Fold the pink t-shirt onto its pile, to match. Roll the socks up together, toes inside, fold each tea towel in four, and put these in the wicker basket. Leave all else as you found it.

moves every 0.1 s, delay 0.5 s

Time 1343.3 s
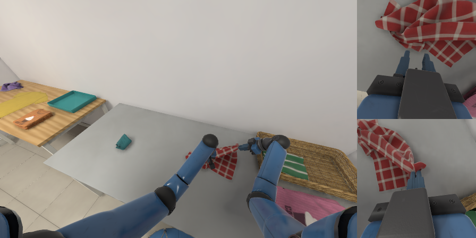C542 R601670367455580540559493581002e581645282 L540676349505599513599496490034e484638285 E500542

R486500509500497500500 B500501485
R484499511500497500500 B500501483
R483500513500497500500 B499502481
R481500513500496501500 B499502480
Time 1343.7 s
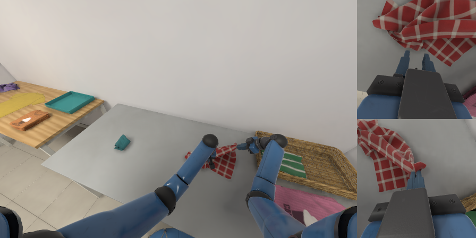C542 R598670369454580539557492582002e581644283 L541676349505599513599496490034e484638285 E500542

R479499512500496500500 B500502479
R479499513500496500500 B500502478
R478499514500495500500 B500502478
R477499514500495500500 B499502477
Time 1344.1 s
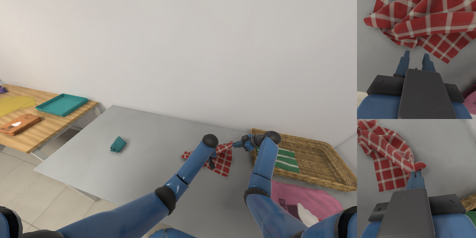C542 R590670375452580537552492585002e578643287 L540676349505599513599497490034e484638285 E500542

R477500513500496500500 B499502477
R477500511500496500500 B499502477
R477498511501495500500 B500502477
R477499511500495500500 B500502478
